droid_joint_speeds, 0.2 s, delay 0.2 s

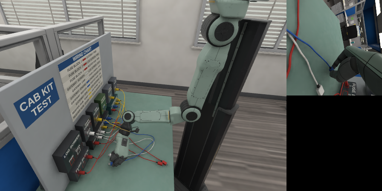R joints 46 -1 83 50 -72 -134, 489 -203 34, 52 -25 -82, 43 90 0, 0, tips 19 44 148, 22 71 151, 8 53 78, -13 50 69. Torso joints 832. Base. Camera 741 292 816, -58 -62 -53, -75 66 4

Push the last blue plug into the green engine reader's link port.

[0.26, -0.13, 0.71, -0.02, -0.45, 0.37, 1.00, 0.010, 0.035, -0.020, 0.011, -0.029, -0.025, 0.000, 0.000, 0.000, 0.000, 0.004, -0.008, 0.000, 0.000, 0.000, 0.00]
